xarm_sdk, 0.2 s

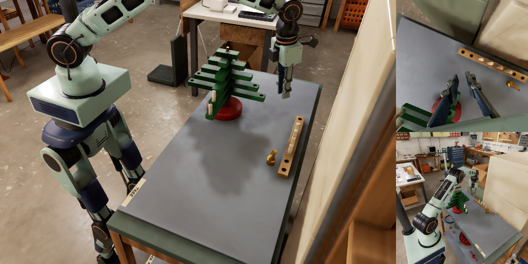R 640 306 156, 10 9 -99, 63 -78 -1, 23. Base. Camera 750 -615 707, -33 69 -64, 91 42 -1
arm.set_servo_cartesian([640.2, 306.3, 156.0, -179.6, -8.0, 38.9])
arm.set_gripper_position(140)
base.move(0.0, 0.0, 0.0)

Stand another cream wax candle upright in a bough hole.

arm.set_servo_cartesian([674.5, 283.1, 136.9, -180.0, -8.4, 29.8])
base.move(0.1, 0.2, 0.0)
